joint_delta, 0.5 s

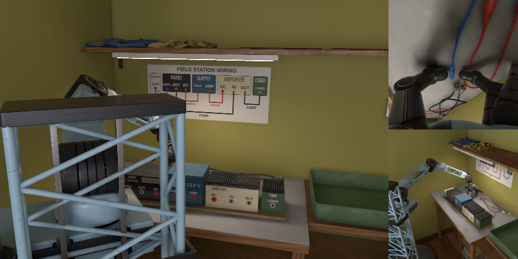R joints 4 75 -54 70 49 48 -35, 774 -505 7, -1 -31 -95, 94 -33 10, 22, tips 0 -23 157, 30 125 157, 0 22 160, -30 122 159. Torso joints 537. Base. Camera -719 98 636, 88 -40 -24, -41 -91 1

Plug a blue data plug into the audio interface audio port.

R497499500502500498502492t500505500i500501500m500495500r500503498 B500500500
